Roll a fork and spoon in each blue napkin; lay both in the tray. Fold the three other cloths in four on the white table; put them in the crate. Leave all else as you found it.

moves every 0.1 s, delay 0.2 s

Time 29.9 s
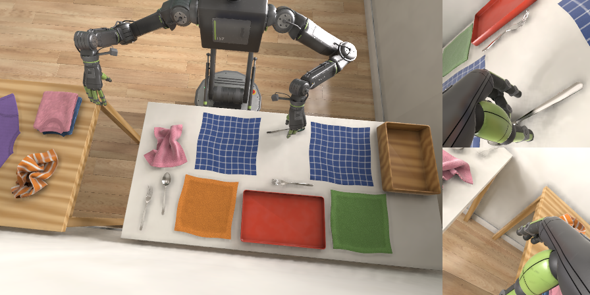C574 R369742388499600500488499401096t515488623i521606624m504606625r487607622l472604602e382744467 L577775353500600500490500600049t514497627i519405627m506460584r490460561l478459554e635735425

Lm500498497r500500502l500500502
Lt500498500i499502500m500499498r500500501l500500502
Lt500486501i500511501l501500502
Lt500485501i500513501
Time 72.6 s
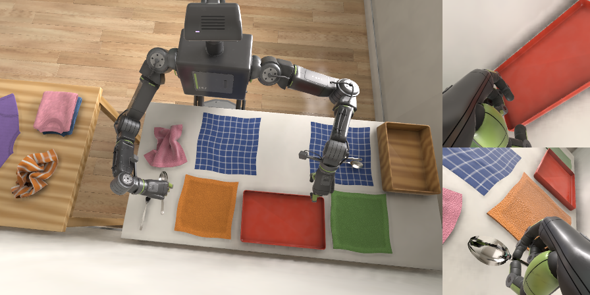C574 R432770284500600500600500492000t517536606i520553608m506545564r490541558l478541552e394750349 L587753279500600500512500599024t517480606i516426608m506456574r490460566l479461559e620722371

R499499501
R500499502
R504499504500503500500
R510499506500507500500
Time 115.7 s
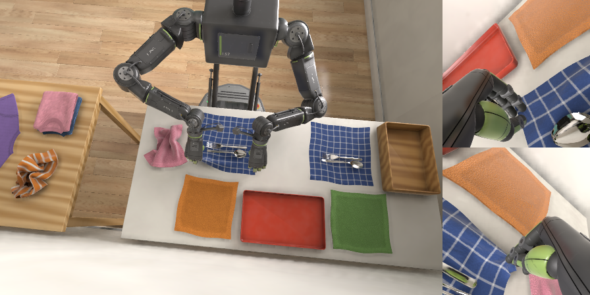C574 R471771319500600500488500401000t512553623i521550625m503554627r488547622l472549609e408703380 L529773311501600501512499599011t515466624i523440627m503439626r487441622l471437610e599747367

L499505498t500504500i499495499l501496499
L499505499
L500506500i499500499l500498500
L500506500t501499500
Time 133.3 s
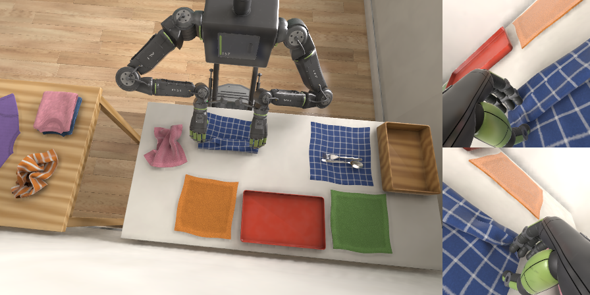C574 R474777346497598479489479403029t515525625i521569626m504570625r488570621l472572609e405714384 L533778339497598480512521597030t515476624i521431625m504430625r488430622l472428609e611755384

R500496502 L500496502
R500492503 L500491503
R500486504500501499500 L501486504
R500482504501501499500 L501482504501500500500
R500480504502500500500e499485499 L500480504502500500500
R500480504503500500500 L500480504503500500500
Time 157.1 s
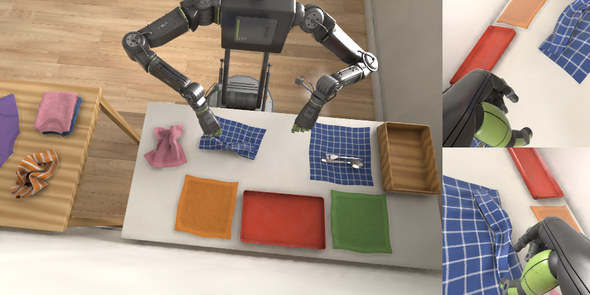C574 R487760349499600500559500419024t515518625i515571626m506543574r490540566l479539560e413702414 L578754349500600500560500580022t515479625i515426626m506457574r490460567l479461560e652732408

R499500515500489500500t501506499i502488498m500500498r500500499l500501499 L482503503500518500500t500497500i500505500m500499500r500500499
R500500515500489500500t500504500i500499500m500501500r499500500l500501500 L483503503500517500500t500496500i500504500
R500500515500489500500 L483503504500518500500t501491498i501509498m500500499
R499500515500489500500t500504499i500499499 L483504504500518500500t500499500i500501500m500500501l500500501
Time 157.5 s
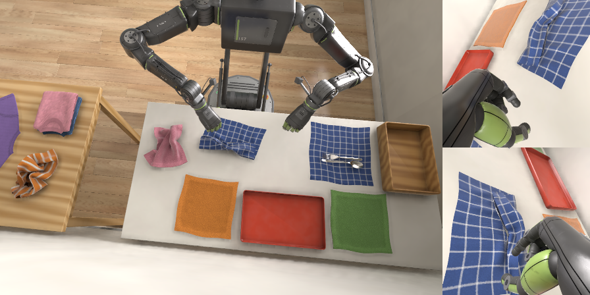C574 R487761355500600499572500430014t515524624i516563625m506543573r490540566l478539559e411702418 L570756350500600500579500562015t515474624i515432626m506456574r490460565l478460559e648734404

R499500515501489500500t500501500i500501500 L483504503500518500500i499498500m500500501
R500500515501489500500i500502500r501500500l501499500 L482504503500518501500t499504501m500500501
R500500515500489500500 L482504503500518501500
R500501514500489499500 L483503503500518500500
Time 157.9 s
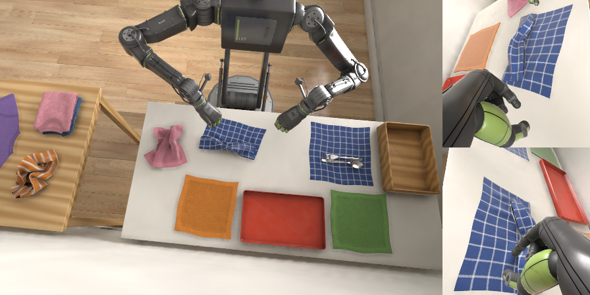C574 R487761361500600500582500443014t515526624i516566625m506544574r490540566l478539560e409703421 L562758352500600500593500538013t515473624i515433625m506456575r490460566l478460560e643737399

R500502514500489499500 L483503504500518500500
R499502513500489500500 L483504503500517500500
R500502512500489500500 L483505503501518500500
R500503510500489500500 L485504503501518500500
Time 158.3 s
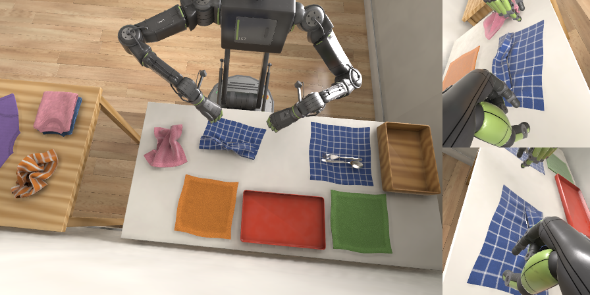C574 R487762366500600500589500455015t515526624i515567625m506544574r490540566l479539560e408704423 L556759353500600500599500515014t515473624i515433625m506456575r490460566l478460560e638739395

R500505510500490500500 L486505503500518500500
R500511511500493500500 L488506503500517500500
R500517512e499504503 L489509503500516500500
R500523509500499500500e500505501 L488521502500510500500
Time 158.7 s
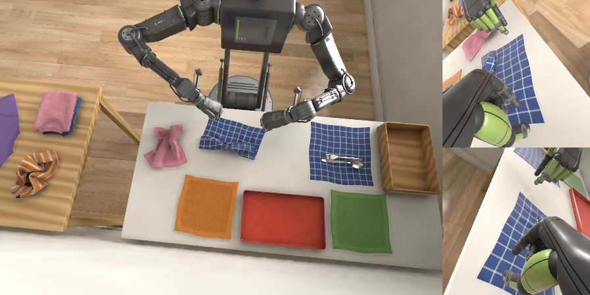C574 R487764370500600500595500470015t515526624i515567625m506544574r491540566l479539560e408705424 L549762354500600500599500488014t515473624i515433625m506456575r490460566l478460560e630740390

R501525504 L488533503
R501521501 L492532503500501500500
R501514501 L497523501
R500507501 L500513501
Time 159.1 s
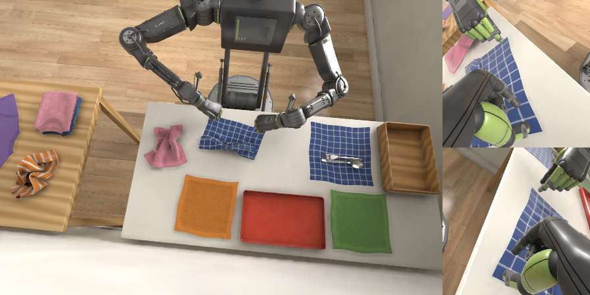C574 R487775373500600500596500471015t515526624i515567625m506544574r491540566l479539560e408709424 L544774355500600501597500476014t515473624i515433625m506456575r490460566l478460560e624745389

hold
hold
hold
hold
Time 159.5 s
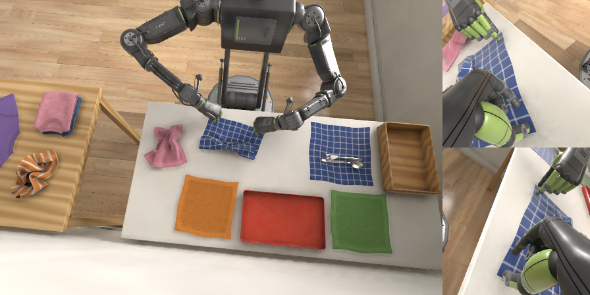C574 R487777373500600500596500471015t515526624i515567625m506544574r491540566l479539560e408710424 L544778355500600500597500476014t515473624i515433625m506456575r490460566l478460560e624746390

R501499500
R502499500 L501498500
hold
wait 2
L501500501
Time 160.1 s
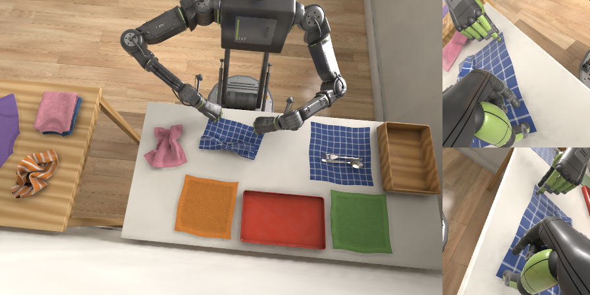C574 R487777373500600500596500471015t515526624i515567625m506544574r491540566l479539560e408710424 L544777355500600500597500476014t515473624i515433625m506456575r490460566l478460560e624746390

R501501501 L501502501
R501503501 L501504501
R501503501 L500504501
R500503501 L500503501499500500500
R500503501500500501500 L500503501
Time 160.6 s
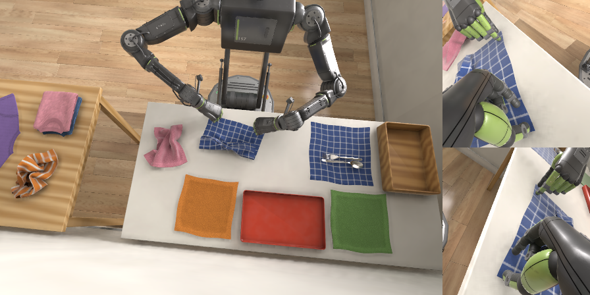C574 R488778373500600500596500471015t515526624i515567625m506544574r491540566l479539560e409710423 L544779355500600500597500476014t515473624i515433625m506456575r490460566l478460560e624746390

R500503501 L501504501i500499501
R500504501
hold
R500504501501500500500i499500500 L501503501i500498501
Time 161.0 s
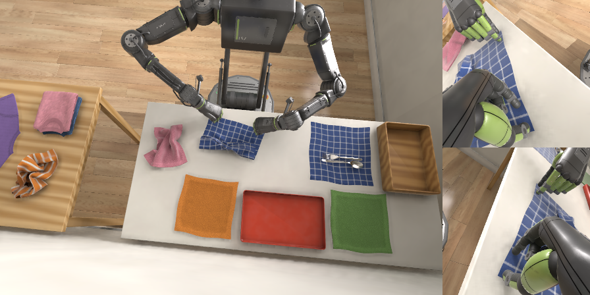C574 R488779373500600500596500471015t515526624i515567625m506544574r491540566l479539560e409710423 L544779355500600499597500476014t515474624i515434625m506456574r490460566l478460560e624747391

hold
Rt500501500 Li499497501
hold
Li499496500
hold
R500503501t500505500i500496500 L501503500501500500500t500495500i500504500
R501503501 L500503501i500503501
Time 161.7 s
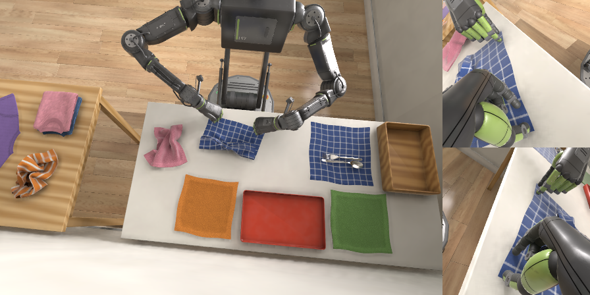C574 R488779373500600500596500471015t515526624i515567625m506544574r491540566l479539560e409710423 L544779355499600499597500476014t515474624i515434625m506457574r490460566l478460560e624747391

R502503500t500505500 L498504501501499500500t500495500i500504500
R503503500t501505500i501495500 L498504501t500495500i501506500
R503503500i501495500 L499503501t500495500i501505500
R503503500500500500500t500506500i500495500 L498503502t500494500i501505500
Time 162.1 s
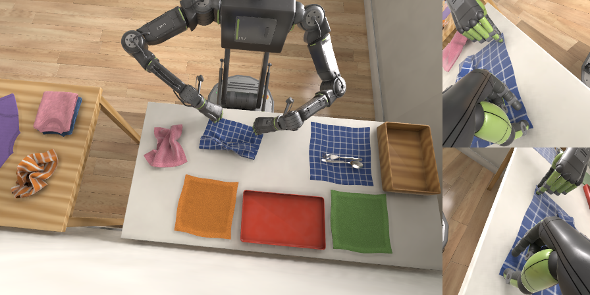C574 R488779372500600500596500471010t515529625i515564625m506544574r491540566l479539560e409710422 L543779355499600500597502477008t515470625i515438625m506457574r490460566l478460560e624747391

R503503501t500506500i500495500 L498503502t500495500i501506500
R503503501t500506500i500495500 L498504502t500495500i500506500
R503503501t500507499i501494500 L498504502t500494500i500506500
R503503500t501508499i501494500 L499503502t500494499i501506499
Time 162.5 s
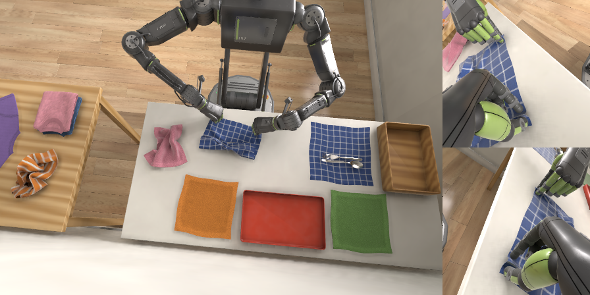C574 R489779372500600500596500471004t515532625i516558626m506544574r491540566l479539560e410710422 L542779355499600500597501477000t515465625i516444626m506457574r490460566l478460560e623747390

R503503500t501508499i501494499 Lt500492499i501506498
Ri501494499 L499504501t501491499i501505498
Rt500507500i501495499 L499503501t501491497i501506498
Rt500505500 Lt502479492i503518493m500500497r500500498l501500498
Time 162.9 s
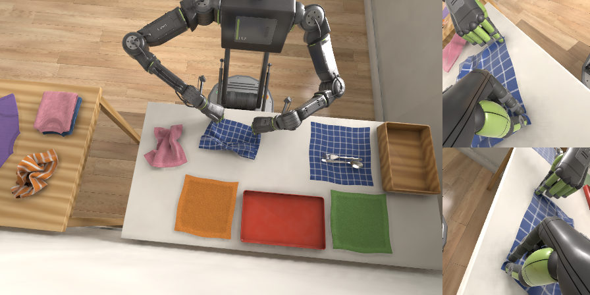C574 R490779372500600500596500471000t515538625i517552626m506544574r491540566l479539560e410711421 L541779355499600500597501477000t514462626i517448626m506457574r490460566l478460560e623747390

Rt501510497i501492498 Lt504469484i506530485r500500497
Rt502522491i503480492m500499497r500500498l500501498 Lt505464482i506533482m500500497l501500497
Rt504534484i506469484m500500497r500500497l501500497 Lm500500497r500500497
Rt505537482i507466481m500500497l501500497 Lm500500497r500500497l501500498
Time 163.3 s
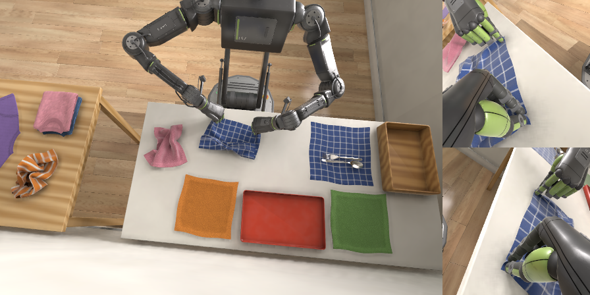C574 R490779372500600500596500471000t515539626i517552626m506544574r491540566l479539560e410711421 L541779355499600500597501477000t514461625i517449626m506456572r490460563l479460558e622747390

Rm500500497r499500497l501500497 Lm500500497l501500498
Ri507467481m500500497r499500497 Lm500500497r500500497l500500498
Rm500500497l500500498 Lm500500497l500500498
Rm500500497r500500497l500500498 Lm500500497r500499497l500500498
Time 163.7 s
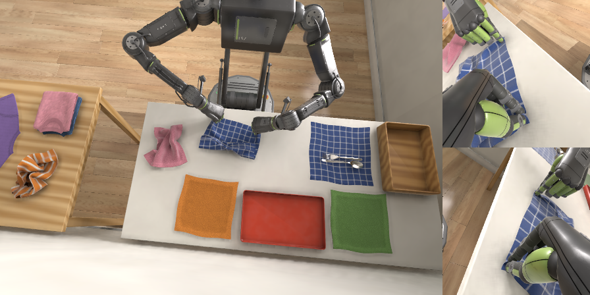C574 R490779372500600500596500471000t515539626i517551625m506544570r490540562l479539556e410711421 L541779355499600501597501477000t513460625i517448626m506456568r490460561l479460555e622747390

R501502501m500500497l500500498 Lm500500497l500499498
R501500501m500500497r500501497l500501498 L501500500l500499498
R501497500m500500497l500501498 L501497500m500499498r499499499
R500493499r500501498 L501492499500501500500l500499499
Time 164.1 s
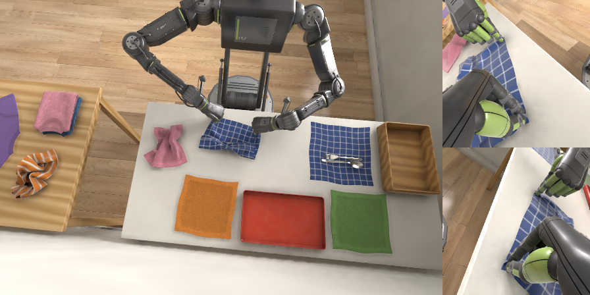C574 R490779372500600500596500471000t515539626i517551626m506544566r490540559l479539553e410711421 L541779355499600501597501477000t513460625i517448626m506456564r490459557l479460553e622747390

R500488498m500501498r500501498l500501499 L500488498r500499499l500499499
R500486498 L500487498r500499499
R499487497t505536482r500501499l500501499 L499487497499500499500r500499499
R499488496r500502499 L499487496
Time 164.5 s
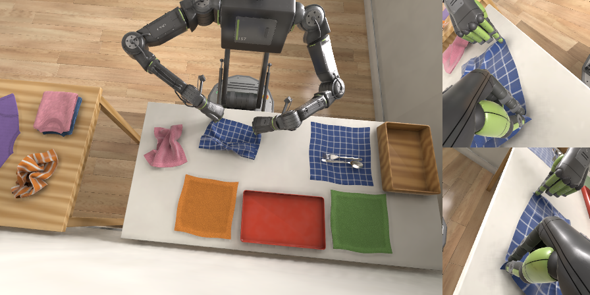C574 R490776371500600500596500471000t515539625i517551626m506545563r490541557l478541551e410710421 L541776354499600501597501476000t511460625i517449626m506455563r490458556l478458551e622746389

R499488495 L499488495500500500500
R499490496 L499490496r500499500
R500493497 L499493498
R500496499 L500496499
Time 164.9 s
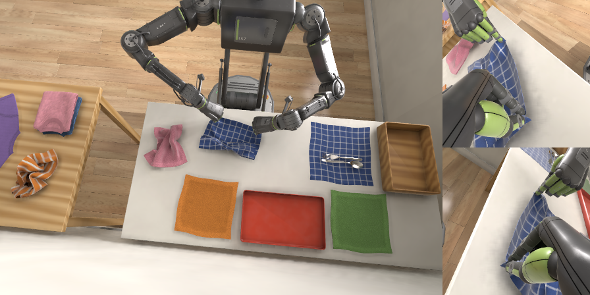C574 R490771369500600500596500471000t515539625i517551626m506545563r490543556l478541551e410708421 L540771352500600500597500476000t511460625i517449626m506455563r490457556l478458551e621744386

hold
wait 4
R501500501
hold
hold
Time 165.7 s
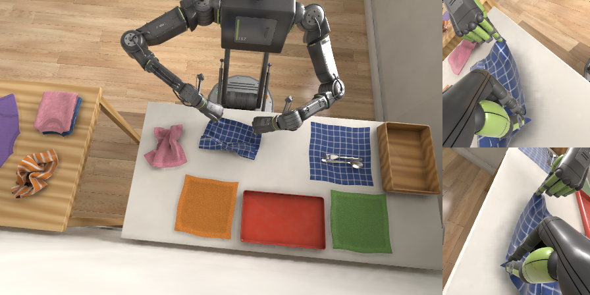C574 R489770368500600500596500471000t515539625i517551626m506545563r490543555l478541551e410708420 L540770352500600500597500476000t511460625i517449626m506455563r490457556l478458551e620743385

hold
R500496499 L500497499
R499493497 L500494498
R497489494499499500500 L499491495
R497486492499498500500 L499489494
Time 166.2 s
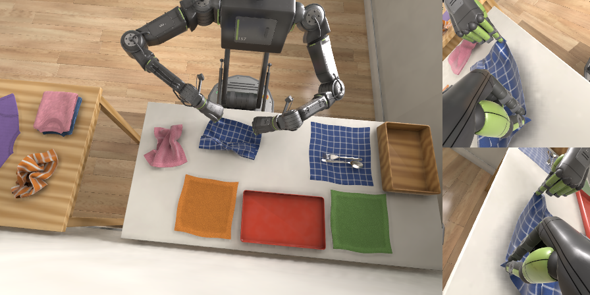C574 R489770368500600500596500471000t515539625i517551626m506545563r490543555l478541551e410708420 L540769351500600500597500476000t511460625i517449626m506455563r490457556l478458551e620743385

R496485491500498500500 L499487493
R497485491 L499487493
R497485491500499500500 L499488493
R497486491500498500500 L498489492
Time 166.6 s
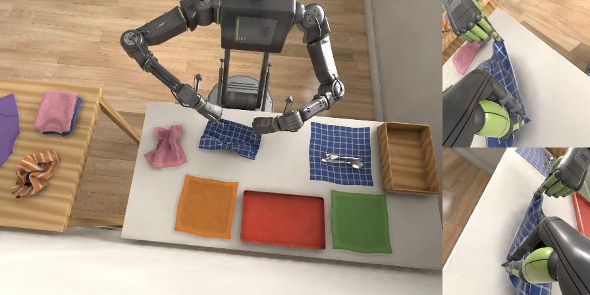C574 R487764364500600500596500473000t515539625i517551626m506545563r490543555l478541551e410706419 L539764348500600500597500476000t511460625i517449626m506455563r490457556l478458551e618740382

R496486490500498500500 L498489491
R496486489 L498490491
R496488488499499500500 L498491490
R496489488e504493493 L498492490
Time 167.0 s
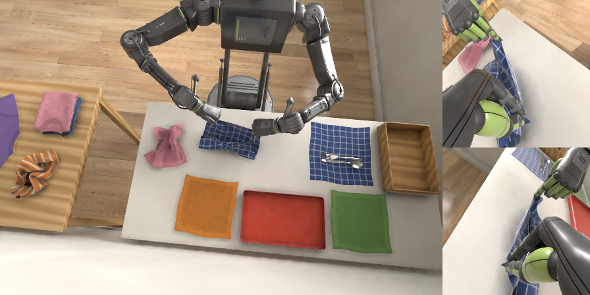C574 R486759360500600500597500475000t514539625i517551626m506545563r490543555l478541551e411705418 L538761345500600500597500476000t511460625i517449626m506455563r490457556l478458551e615738380

R497490488 L498492490
R496490487 L498493490
R496490486 L497493488
R496491486 L497494488
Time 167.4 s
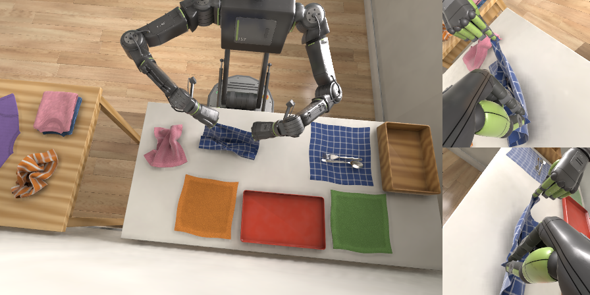C574 R484754355500600499597499476000t514539625i517551626m506545563r490543555l478541551e412702415 L537757340500600500597500476000t511460625i517449626m506455563r490457556l478458551e612736377

R496492486 L497494488
R496493485 L497496488
R496494485 L497497488
R496496485 L498497488
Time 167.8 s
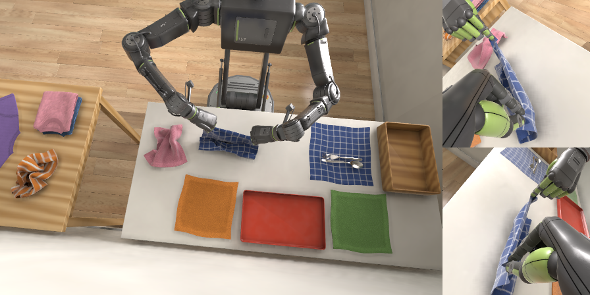C574 R482750347500600499597499476000t514539625i517551626m506545563r490543555l478541551e415702411 L535755334500600500597500476000t511460625i517449626m506455563r490457556l478458551e607732374

R496497485 L497498489
R496498485 L497499488
R496500485 L497500488
R496501484 L497501488
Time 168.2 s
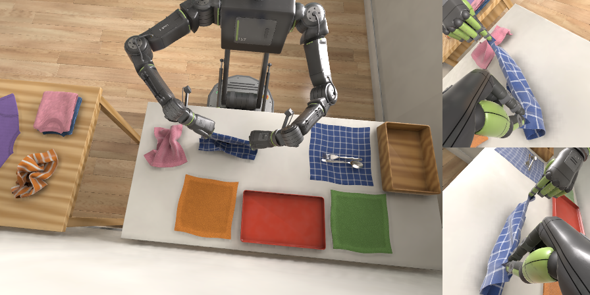C574 R480749341500600499597499476000t514539625i517551626m506545563r490543555l478541551e417702408 L533754329500600500597500476000t511460625i517449626m506455563r490457556l478458551e604730372

R496502484 L497501488
R496502485 L497502488
R496501489e508497491 L498501491
R498500492e506496495 L498500494
